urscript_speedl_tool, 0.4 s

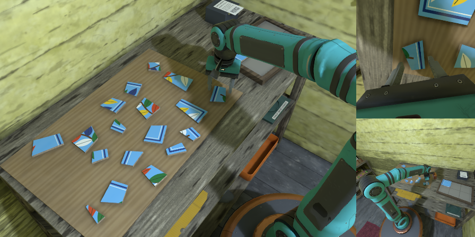R 154 813 843, 0 100 0, -98 0 20, 63. Camera 856, 0 76 65, 100 0 0

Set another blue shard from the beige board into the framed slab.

speedl(in_tool([0.000, -0.001, 0.030, 0.00, 0.00, 0.00]), a=5)
rq_move(109)
